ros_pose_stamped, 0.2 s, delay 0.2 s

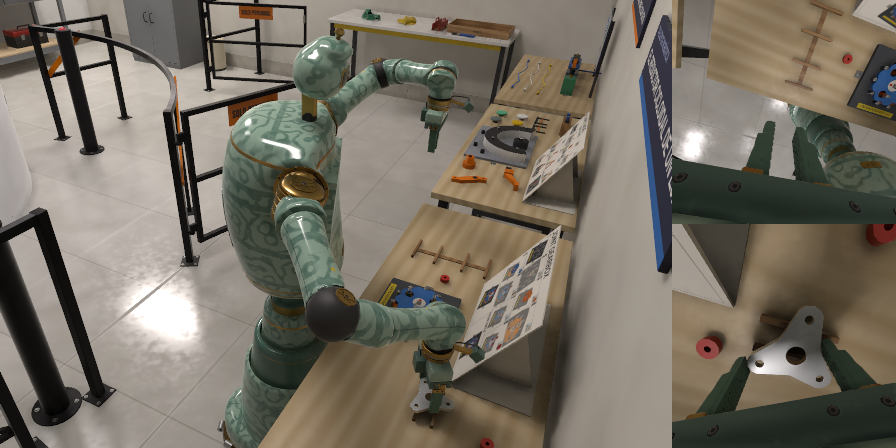R 367 -404 43, 0 0 -100, 14 -99 0, 83. L 400 251 350, 0 0 -100, -31 -95 0, 22. Base. Camera 166 -1167 968, -3 84 -54, 100 6 4
right_pose: {position: {x: 0.3665, y: -0.4038, z: 0.0428}, orientation: {x: 0.998, y: 0.068, z: 0.002, w: 0.002}}
right_gripper: {position: 0.0826}
left_pose: {position: {x: 0.3998, y: 0.2511, z: 0.3497}, orientation: {x: -0.988, y: 0.155, z: -0.001, w: 0.000}}
left_gripper: {position: 0.0218}
base: {forward: 0.0000, left: 0.0000, turn_left: 0.000}

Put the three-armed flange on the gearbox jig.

right_pose: {position: {x: 0.3643, y: -0.3545, z: 0.0987}, orientation: {x: 0.994, y: 0.107, z: 0.005, w: 0.002}}
right_gripper: {position: 0.0728}
left_pose: {position: {x: 0.3995, y: 0.2513, z: 0.3498}, orientation: {x: -0.988, y: 0.155, z: -0.002, w: 0.000}}
base: {forward: 0.0000, left: -0.0001, turn_left: 0.000}
